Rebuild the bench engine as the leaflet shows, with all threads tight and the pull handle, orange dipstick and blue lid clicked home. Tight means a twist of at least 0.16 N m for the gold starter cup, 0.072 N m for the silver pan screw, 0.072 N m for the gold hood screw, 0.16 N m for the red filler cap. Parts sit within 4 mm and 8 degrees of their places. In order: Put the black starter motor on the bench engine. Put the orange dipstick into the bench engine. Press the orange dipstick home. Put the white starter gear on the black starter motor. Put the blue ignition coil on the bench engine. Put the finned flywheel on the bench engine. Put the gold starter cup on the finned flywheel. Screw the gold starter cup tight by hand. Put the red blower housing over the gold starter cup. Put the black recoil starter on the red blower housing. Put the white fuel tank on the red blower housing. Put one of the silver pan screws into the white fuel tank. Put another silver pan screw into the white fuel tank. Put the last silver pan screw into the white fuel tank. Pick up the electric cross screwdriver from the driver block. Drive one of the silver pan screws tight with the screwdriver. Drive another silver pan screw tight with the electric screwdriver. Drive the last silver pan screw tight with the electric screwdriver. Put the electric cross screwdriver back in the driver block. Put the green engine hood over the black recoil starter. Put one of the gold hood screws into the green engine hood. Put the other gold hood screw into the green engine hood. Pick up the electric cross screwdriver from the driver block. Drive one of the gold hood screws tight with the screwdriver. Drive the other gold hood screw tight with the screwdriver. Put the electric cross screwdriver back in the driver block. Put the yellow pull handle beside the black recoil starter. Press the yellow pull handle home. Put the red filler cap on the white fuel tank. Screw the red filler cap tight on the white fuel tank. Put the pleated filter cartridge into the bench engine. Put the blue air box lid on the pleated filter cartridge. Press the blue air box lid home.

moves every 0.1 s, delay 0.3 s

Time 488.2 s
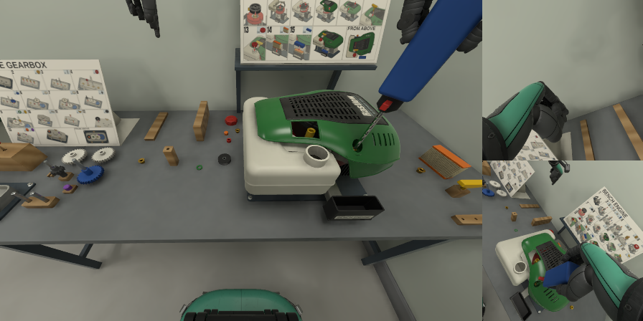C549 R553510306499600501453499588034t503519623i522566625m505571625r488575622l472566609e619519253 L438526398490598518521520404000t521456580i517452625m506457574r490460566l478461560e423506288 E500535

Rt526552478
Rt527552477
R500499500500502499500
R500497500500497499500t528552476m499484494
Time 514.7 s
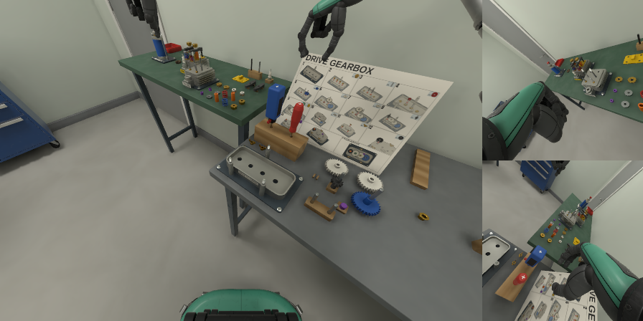C549 R548532374501600502423499564041t515518624i524574626m506574625r490540566l479539559e584521287 L438526398490598518521520404000t521456580i517452625m506457574r490460566l478461560e423506288 E500535

Rm500503501 B493483483
Rm500501501 B491478479
B489473475
B487469470
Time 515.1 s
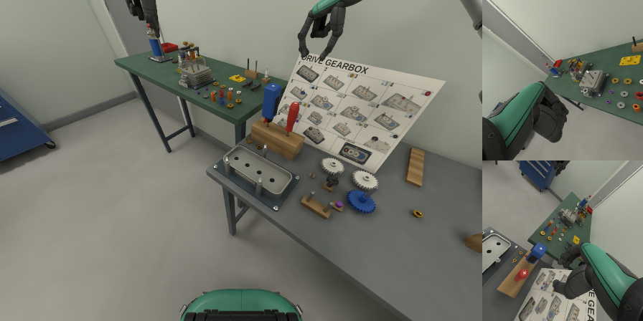C549 R548532374501600502423500564035t515522624i524572625m506572624r490540566l478539560e585521287 L438526398490598518521520404000t521456580i517452625m506457574r490460566l478461560e423506287 E500536

B485465466
B483461463
B481457459
B479454455
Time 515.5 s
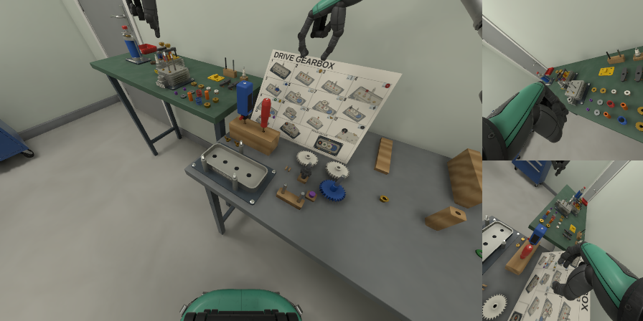C549 R548532374501600502423500564038t515520624i524573625m506574625r490540566l478539560e584521287 L438526398490598518521520404000t521456580i517452625m506457574r490460566l478461560e423506287 E500536

R501499498 B478452453
B477450451
B476447448
B475445446
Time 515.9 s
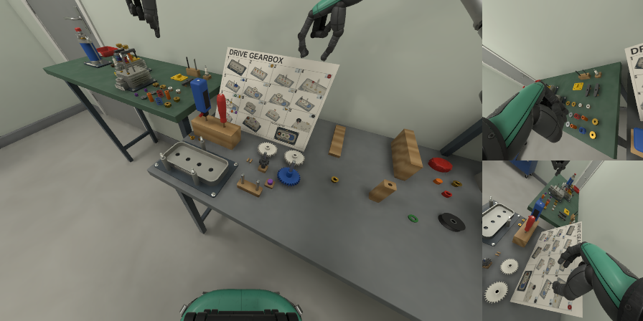C549 R548533374501600502423500564038t515520624i524573625m506574625r490540566l478539560e584521287 L438526398490598518521520404000t521456580i517452625m506457574r490460566l478461560e423506287 E500536

B475444445
B474443444
B474443444
B473443444
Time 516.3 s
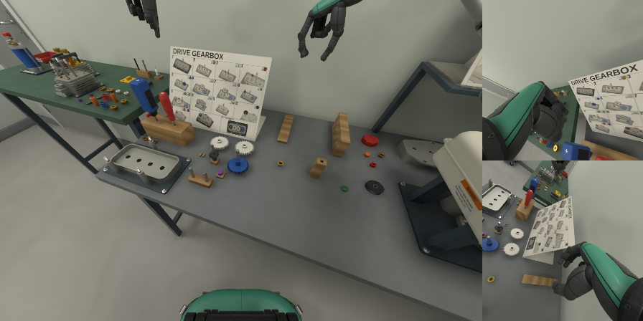C549 R548533374501600502423499564038t515520624i524573625m506574625r490540566l478539560e584521287 L438526398490598518521520404000t521456580i517452625m506457574r490460566l478461560e423506287 E500536

B474443445
B474444446
B475446447
B476448448
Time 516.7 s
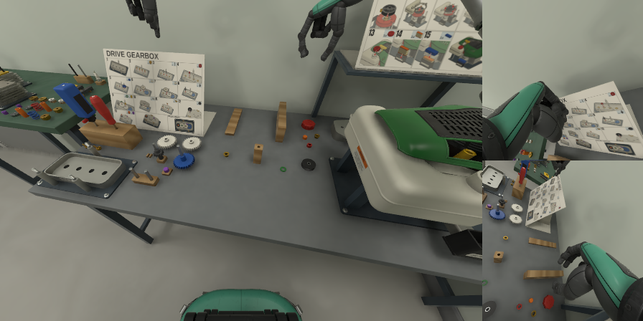C549 R548533374501600502423499564038t515520624i524573625m506574625r490540566l478539560e589521284 L438526398490598518521520404000t521456580i517452625m506457574r490460566l478461560e427506288 E500536

B478449450
B479452453
B480455456
B481458459
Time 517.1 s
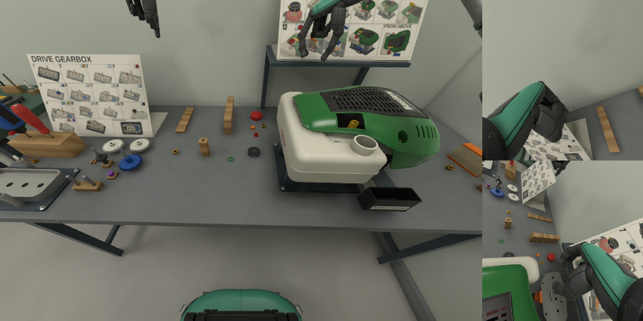C549 R548533374501600502423499564038t515520624i524573625m506574625r490540566l478539560e584521287 L438526398490598518521520404000t521456580i517452625m506457574r490460566l478461560e422506287 E500535

B483461463
B485466467
B487470471
B489474475
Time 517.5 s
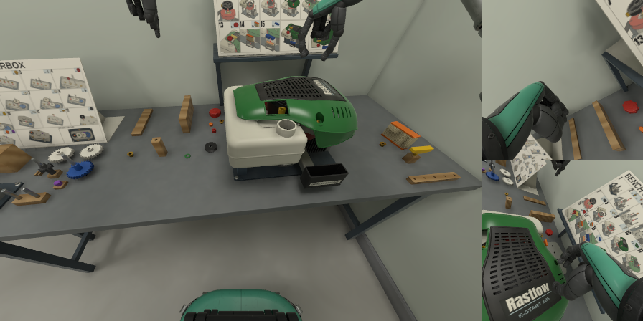C549 R548533374501600502423499564038t515520624i524573625m506574625r490540566l478539560e584521287 L438526398490598518521520404000t521456580i517452625m506457574r490460566l478461560e422506287 E500535

B491479480
B494484484
B496488489
B498493494
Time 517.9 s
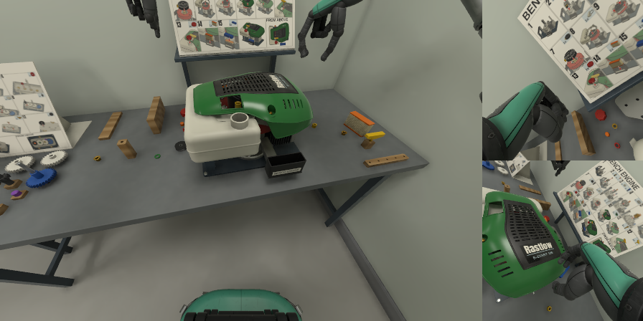C549 R548532374501600502423499564038t515520624i524573625m506574625r490540566l478539560e586521286 L438526398490598518521520404000t521456580i517452625m506457574r490460566l478461560e424506288 E500535

hold
hold
hold
hold
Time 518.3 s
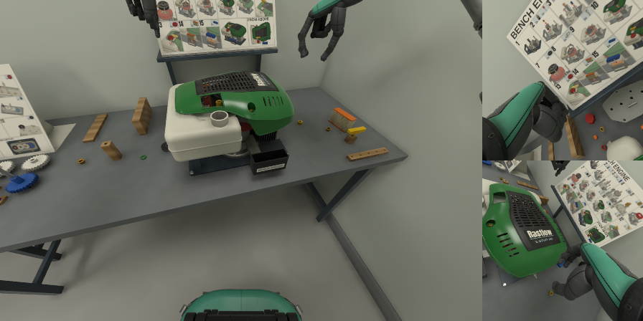C549 R548533374501600502423499564038t515520624i524573625m506574625r490540566l478539560e584521287 L438526398489598518521520404000t521456580i517452625m506457574r490460566l478461560e422506288 E500535

hold
R509506500500502500500
R518514500500505500500
R530524500500509500500
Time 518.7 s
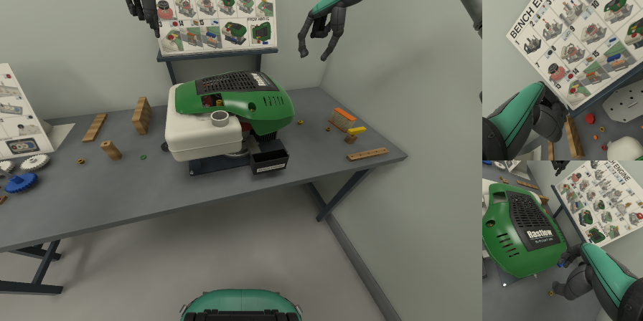C549 R548532374501600502423499564038t515520624i524573625m506574625r490540566l478539560e584521287 L438526398490598518521520404000t521456580i517452625m506457574r490460566l478461560e423506287 E500535

R539530500500512501500
R543533500499514501500
R543533500499514500500
R542533500500514500500
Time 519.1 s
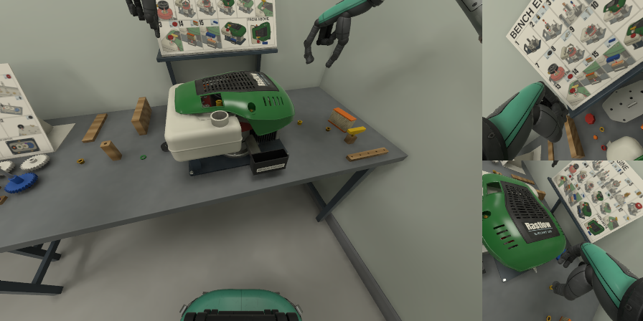C549 R553536374501600502426499568038t515520624i524573625m506574625r490540566l478539560e590525285 L438526398490598518521520404000t521456580i517452625m506457574r490460566l478461560e423506288 E500535

R543533500500513500500e521512483
R543533500500513500500
R543533501500514500500
R543533501500514500500
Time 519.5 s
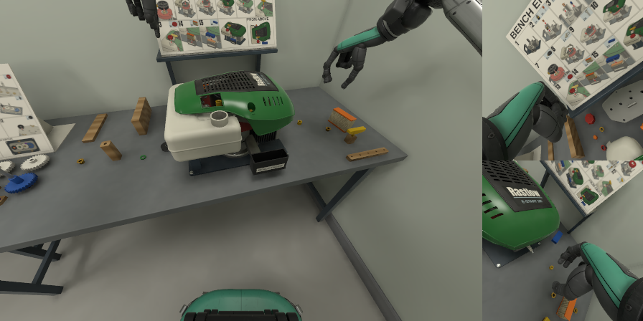C549 R573552375501600501443499582038t515520624i524573625m506574625r490540566l478539560e600533278 L438526398490598518521520404000t521456580i517452625m506457574r490460566l478461560e423506288 E500535

R543532500500513500500
R539530500500512500500
R535526500500510500500
R525518500500507500500
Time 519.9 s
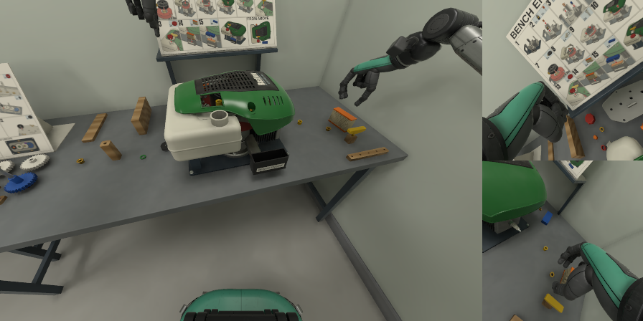C549 R591566375500600501461500592038t515520624i524573625m506574625r490540566l478539560e607538272 L438525398490598518521520404000t521456580i517452625m506457574r490460566l478461560e423506287 E500535

R516511500500504500500
R507505500
hold
hold
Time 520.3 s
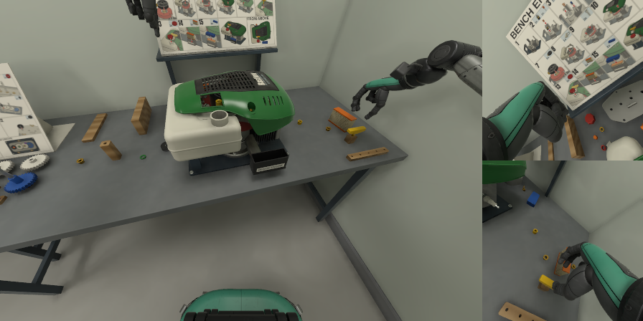C549 R606577375500600500475500597038t515520624i524573625m506574625r490540566l478539560e609541269 L438525398490598518521520404000t521456580i517452625m506457574r490460566l478461560e422506287 E500535

hold
hold
R502509499
R504521498
R505530498
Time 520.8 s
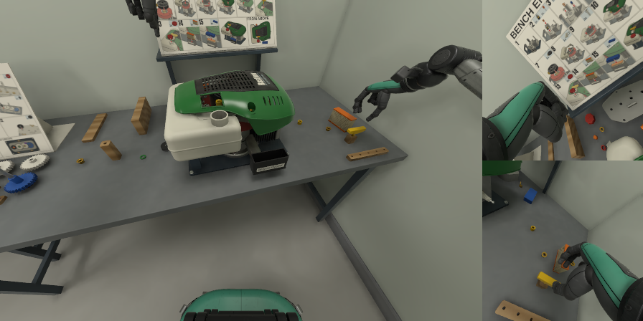C549 R608579375500600500476500597038t515520624i524573625m506574625r490540566l478539560e609542269 L438526398490598518521520404000t521456580i517452625m506457574r490460566l478461560e423506287 E500535

R505532498t500502501i500498501m500497500e500508498
R503526499t500504501i500496501m500495500
R501517499i500495500m500495500
R499509499t500505500i500493500m500495500
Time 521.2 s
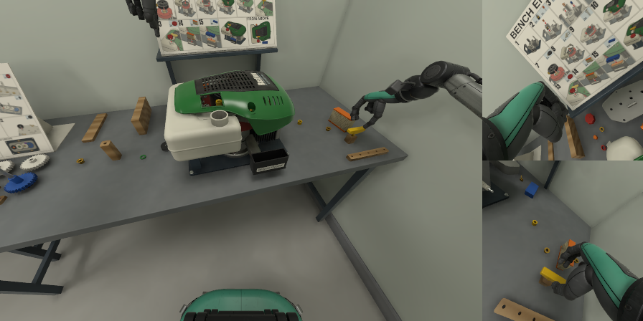C549 R609588375500600500476500597038t515520624i524573625m506573625r490540566l478539560e609544268 L438526398490598518521520404000t521456580i517452625m506457574r490460566l478461560e423506287 E500535

Rt500506500i500493500m500495500
Rt500506500i500494500m500495500
Rt500505500i500493500m500495500
R500500500t500505500i500493500m500495500
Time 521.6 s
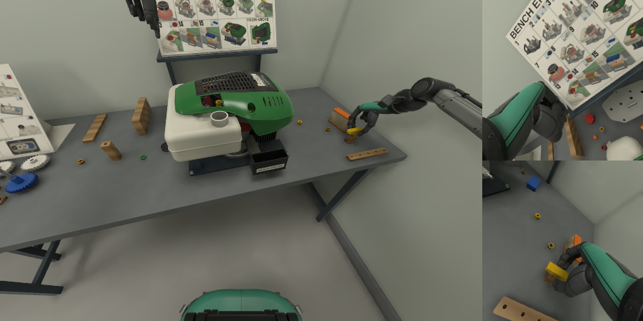C549 R610595374500600500476500597029t515524625i524568626m506568625r490540566l478539560e608547268 L438526398490598518521520404000t521456580i517452625m506457574r490460566l478461560e423507288 E500535

Rt500506500i499493500m500495500
Rt500501499i499498499m500494499
Rt500507498i499495498m500498499r500500499
Rt501515495i499492497m500495497r500500497l501500498
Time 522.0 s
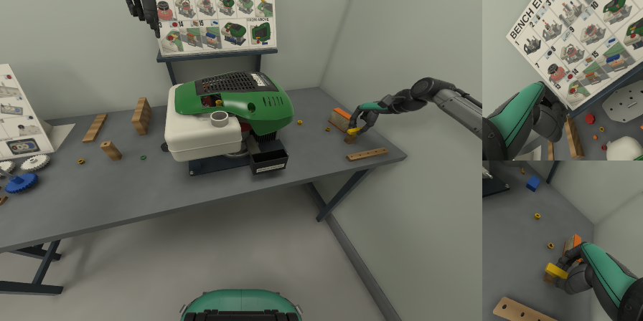C549 R610595375500600500476500597016t515530625i525560626m506561626r490540566l478539560e608547268 L438526398490598518521520404000t521456580i517452625m506457574r490460566l478461560e423506288 E500535

Rt502523492i498489496m499493496
Rt502523492i498489496m499492496r500500497l501500497
Ri497488496m499491496r500500497l501500497
R500497500t503521493r500500497
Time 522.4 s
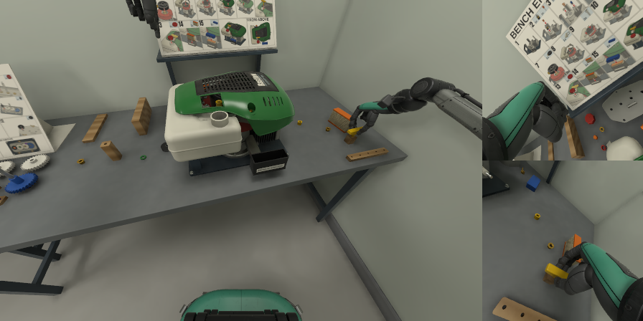C549 R610595375500600500476500597014t515530625i524559626m506560625r490540565l479539559e608547268 L438526398490598518521520404000t521456580i517452625m506457574r490460566l478461560e423506288 E500535

R500489500r500500497l500500498
R500477500r500500497l500500498
R499463499
R497454498r500501497l500501498
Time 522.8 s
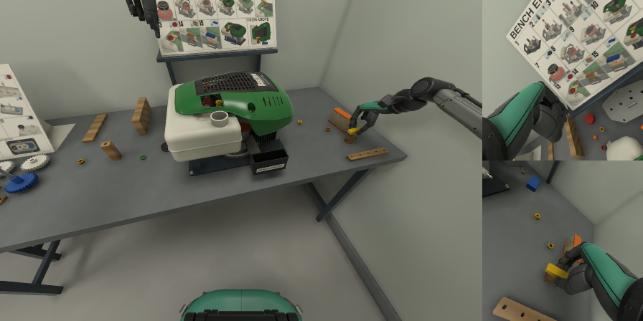C549 R610595375500600500476500597013t514532624i524559626m506560625r490540561l479539556e608547268 L438526398490598518521520404000t521456580i517452625m506457574r490460566l478461560e423506288 E500535

R487452495
R476456492
R467461490r499501499l500501498e506487495
R461465489e504488497
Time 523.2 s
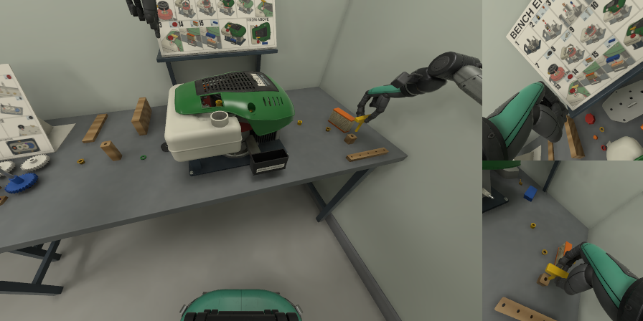C549 R609582374500600500476500597013t514532624i524559626m506560625r490540559l479540554e609543268 L438526398490598518521520404000t521456580i517452625m506457574r490460566l478461560e423506288 E500535

R457469489e501491500
R456471489r500502499l500501499e499492502
R455473489e496493506
R454474489e494492508
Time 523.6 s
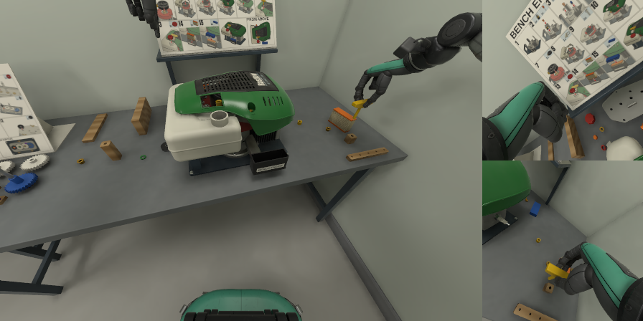C549 R594563370500600500476500597013t514532624i524559626m506560625r490541557l478541551e612537266 L438526398490598518521520404000t521456580i517452625m506457574r490460566l478461560e423506288 E500535

R453475490e492492510
R453476490e490491512
R453478490
R452478489
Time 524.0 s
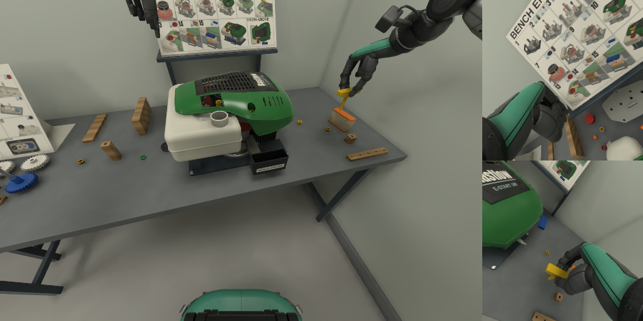C549 R575552365500600500476500597013t514532624i524559626m506560625r490543556l478542551e610534268 L438526398490598518521520404000t521456580i517452625m506457574r490460566l478461560e423506288 E500535

R451479489
R451480490
R451480490
R451481490e477486516
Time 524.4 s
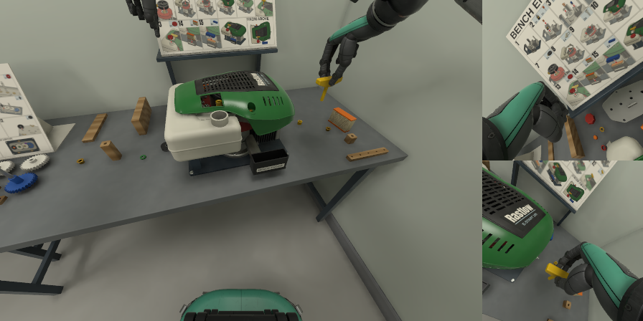C549 R555542361500600500476500597013t514532624i524559626m506560625r490543556l478542551e606530273 L438526398490598518521520404000t521456580i517452625m506457574r490460566l478461560e423506287 E500535

R451482490e475484516
R451482490e472485516
R450484490e469487516
R449483491e467485514
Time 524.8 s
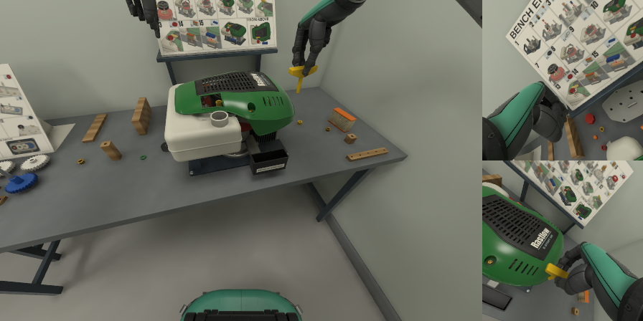C549 R534534357500600500476500597013t514532624i524559626m506560625r490543556l478542551e596526281 L438526398490598518521520404000t521456580i517452625m506457574r490460566l478461560e423507288 E500535

R449486490e465487513
R449486490e463487511
R449489491e463486508
R449493492
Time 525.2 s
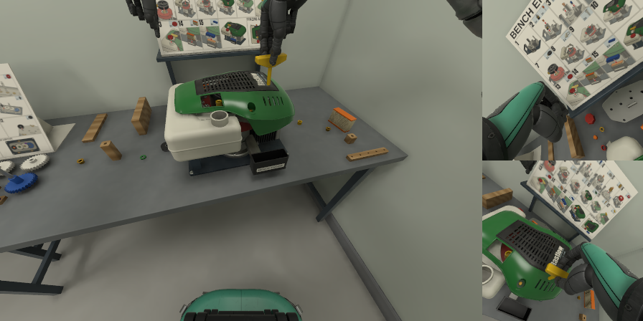C549 R515528353500600500476500597013t514532624i524559626m506560625r490543556l478542551e584520287 L438526398490598518521520404000t521456580i517452625m506457574r490460566l478461560e423506288 E500535

R454504494
R462513497
R478517499
R493515500
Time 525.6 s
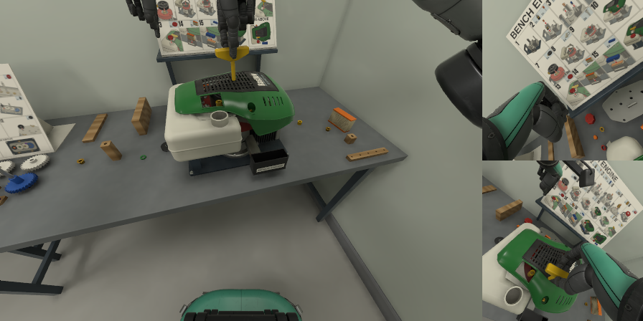C549 R493524350500600500476500597013t514532624i524559626m506560625r490543556l478542551e567514291 L438526398490598518521520404000t521456580i517452625m506457574r490460566l478461560e423506288 E500535

R500508500
hold
hold
hold
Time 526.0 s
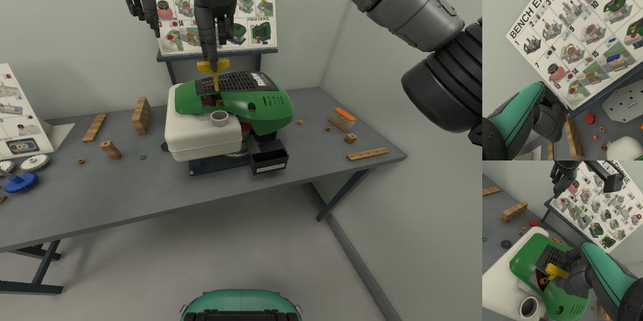C549 R483530349500600500476500597013t514532624i524559626m506560625r490543556l478542551e560516293 L438526398490598518521520404000t521456580i517452625m506457574r490460566l478461560e423506287 E500535

hold
hold
hold
R501501499
R501503499500501500500
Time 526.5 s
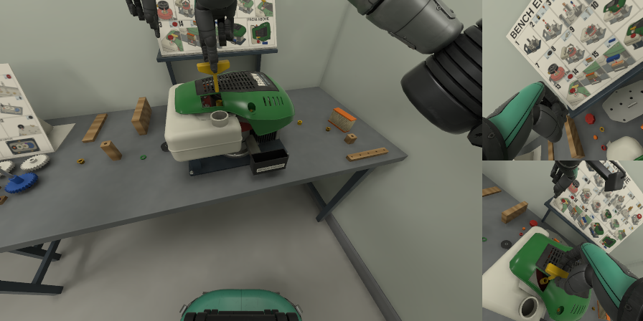C549 R483531349500600500476500597013t514532624i524559626m506560625r490543556l478542551e561516293 L438526398490598518521520404000t521456580i517452625m506457574r490460566l478461560e423506288 E500535

R501505500500502501500
R501505500500502501500
R501505500500502501500
R501505499500502501500
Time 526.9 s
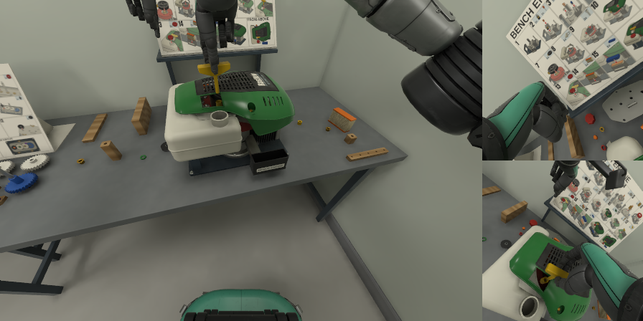C549 R483532349500600500477500597013t514532624i524559626m506560625r490543556l478542551e561517293 L438526398490598518521520404000t521456580i517452625m506457574r490460566l478461560e423506288 E500535

R502505499500502501500
R502505499
R501506500500501500500
R500506500500501500500
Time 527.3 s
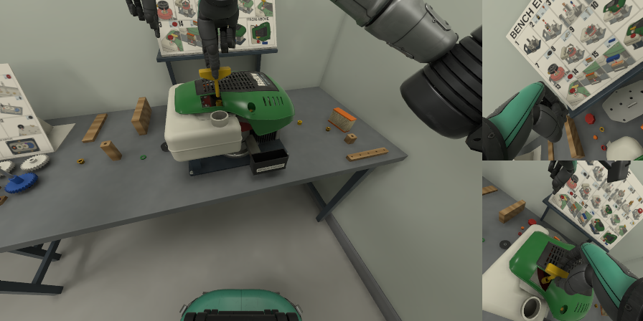C549 R483534349498600500480500598013t514532624i524559626m506560625r490543556l478542551e562518293 L438526398490598518521520404000t521456580i517452625m506457574r490460566l478461560e423506288 E500535

R500505499
R500505499
R500505500
R500505500
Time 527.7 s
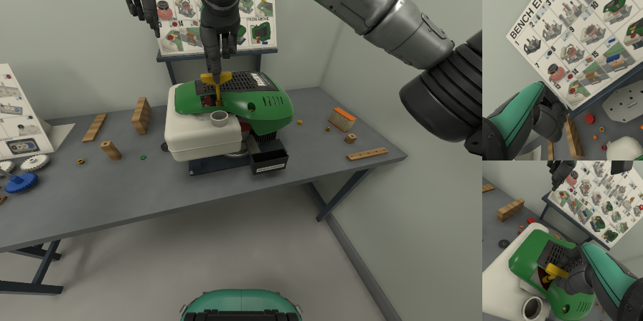C549 R484537349498600500481500598013t514532624i524559626m506560625r490543556l478542551e563520293 L438526398490598518521520404000t521456580i517452625m506457574r490460566l478461560e423506288 E500535

R500505500
R500504499
R500503499
hold
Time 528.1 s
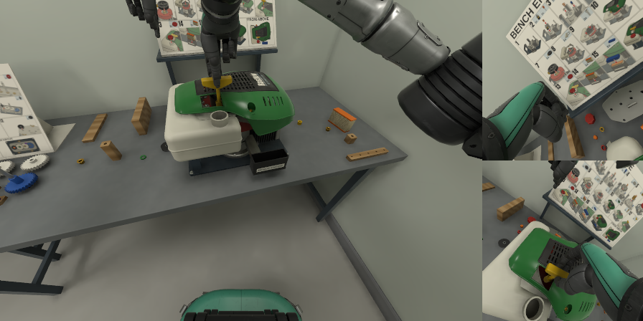C549 R484539349498600500481500598013t514532624i524559626m506560625r490543556l478542551e563521293 L438526398490598518521520404000t521456580i517452625m506457574r490460566l478461560e423506288 E500535

hold
R500500500
hold
hold
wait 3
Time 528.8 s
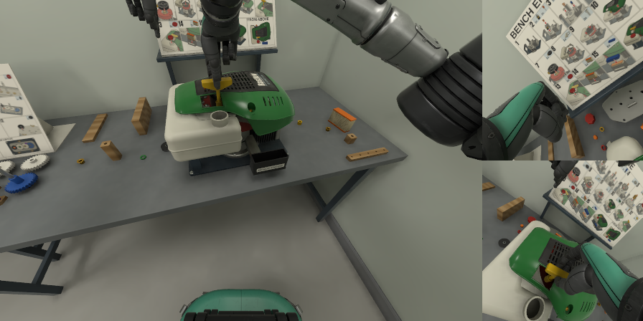C549 R484539349498600500481500598013t515532624i524559626m506560625r490543556l478542551e564522293 L438526398490598518521520404000t521456580i517452625m506457574r490460566l478461560e423506288 E500535

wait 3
Rt502511497i499494498m500496498
R500501500t501500500i500499500m500499500
Rt500499500i500501500m500501500
Rt500499500i500502500m500502500
Rt500499500i500502500m500503500
R500500500t500498500i500503500m500503500
R500493500t500492499i500510499m500507500r500499504l500498503
R500486499t500493500i500509499l500499503
R500487498500501499500t500497500i500506499r500498507l501498506
R501493497500501498500l501499503
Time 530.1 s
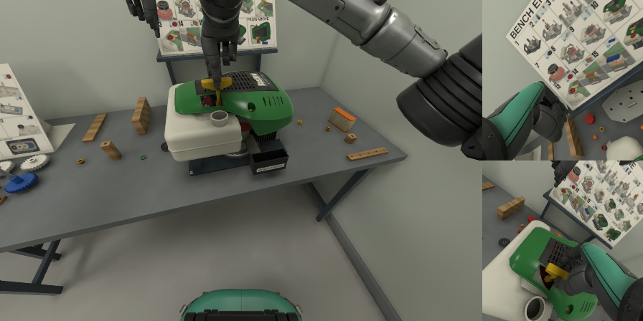C549 R484540349498600500481500598019t515529625i524562626m506563625r490543556l478542551e564522293 L438526398490598518521520404000t521456580i517452625m506457574r490460566l478461560e423506288 E500535

R501497498500500498500r500501503
Rr500500502l500500502
Rr500500502
Rt500504500i500498500m500497500r500499503l500499503
